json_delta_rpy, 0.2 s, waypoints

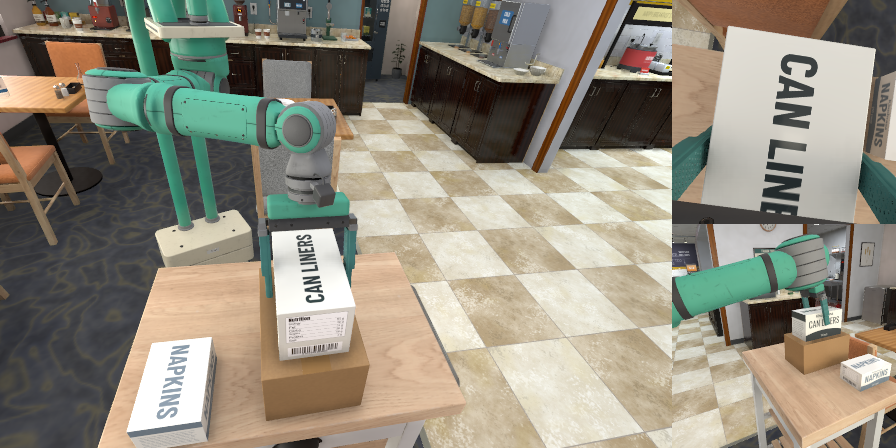R 796 -68 1094, 22 -10 -97, -40 -92 0, 128. Camera 1160 -295 1546, -64 49 -59, 56 82 7

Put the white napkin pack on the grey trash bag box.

{"arm": {"position": {"x": -0.7, "y": -0.6, "z": 46.9}, "rotation": {"roll": 0.0, "pitch": 0.3, "yaw": -0.4}}}
